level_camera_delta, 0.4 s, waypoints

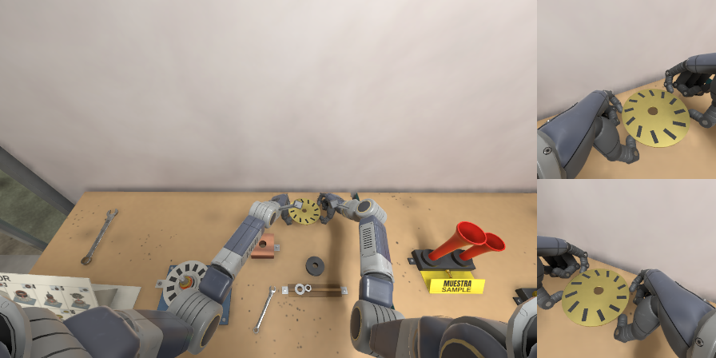R 197 733 443, -44 90 -1, -2 0 100, 29, tips 16 16 107, 16 78 107, 7 43 74, -10 40 66, -21 39 59. L 86 736 441, 44 90 0, 1 -1 -100, 30, tips 17 -16 107, 16 -78 108, 7 -43 74, -10 -40 66, -22 -39 60. Base. Head 0 50. Camera 810, 0 77 64, 100 0 0

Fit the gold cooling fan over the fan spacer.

R495500500500501500501t506498499i500500500m500500500r500500500l500500500 L505498500500500500499t504501499i501501500m500500500r500500499l500500500 B497504500
